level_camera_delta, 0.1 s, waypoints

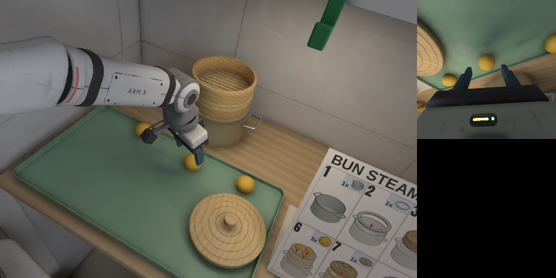R 24 558 489, 18 97 16, -67 0 74, 68. Camera 1432, 9 72 69, 99 -13 0

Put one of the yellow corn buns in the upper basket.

R501504501500500500500
